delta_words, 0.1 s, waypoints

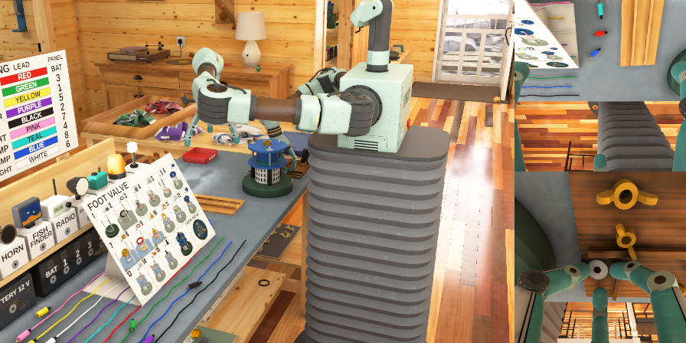R 109 795 2060, 29 95 -12, 77 -15 63, 27, tips 0 -22 146, 18 11 147, -19 11 146. L -153 518 1632, 0 100 0, -13 0 99, 142, tips 0 88 144, 76 -44 143, -76 -44 143. Base. Camera 1601, 0 36 93, 100 1 0

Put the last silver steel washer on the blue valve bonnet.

R right 4 down 1 away 8 tipaway 0 open 1t500500500i500500499m500500500 L right 0 tipaway 0t500501500i500501501m500500500 B500500500
